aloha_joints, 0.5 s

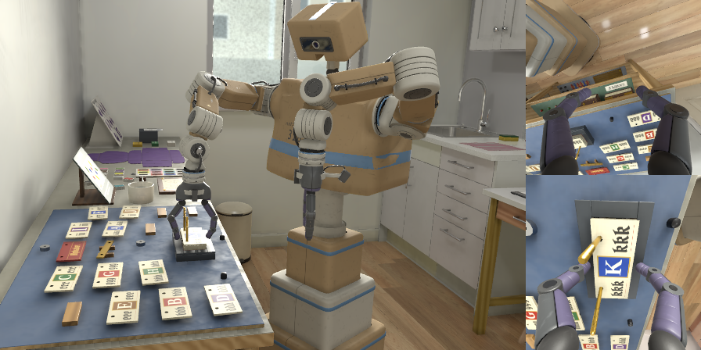R joints 102 -4 -123 65 -63 23 13, 459 -94 53, 1 0 -100, -86 52 -1, 68, tips 0 -43 146, 0 42 147. L joints 121 31 -117 107 -72 20 29, 388 248 150, 0 0 -100, 71 71 0, 68, tips 0 43 146, 0 -42 147. Torso joints 491. Base. Camera 1221 952 518, -68 -70 -22, -72 69 3
[2.106, 0.537, -2.043, 1.876, -1.254, 0.352, 0.507, 0.54, 0.000, 0.043, 0.146, 0.000, -0.042, 0.147, 1.787, -0.076, -2.143, 1.131, -1.103, 0.407, 0.225, 0.54, 0.000, -0.043, 0.146, 0.000, 0.042, 0.147, 0.491, 0.000, 0.000, 0.000]

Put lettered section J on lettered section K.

[2.106, 0.537, -2.043, 1.877, -1.255, 0.352, 0.508, 0.54, 0.000, 0.043, 0.146, 0.000, -0.043, 0.147, 1.912, -0.049, -2.089, 1.181, -1.186, 0.483, 0.217, 0.54, 0.000, -0.043, 0.146, 0.000, 0.043, 0.147, 0.491, 0.000, 0.000, 0.000]
